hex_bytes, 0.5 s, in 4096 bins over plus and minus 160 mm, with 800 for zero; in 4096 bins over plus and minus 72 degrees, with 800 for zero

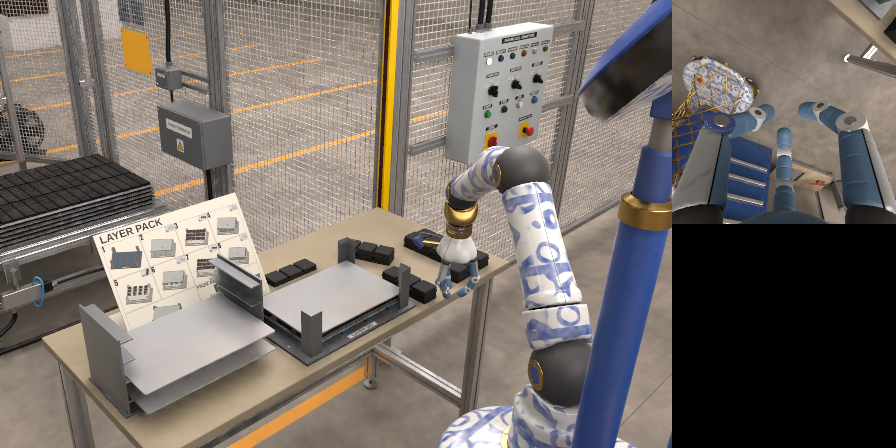R 289 816 1371, 0 100 0, 73 -1 68, 28, tips 0 -21 147, 23 14 147, -17 10 146. Base. Camera 1773, 1 43 90, 100 -1 0

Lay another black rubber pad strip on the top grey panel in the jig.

800800800800800800CCB800800800800800800800800800B6A5BD7FD
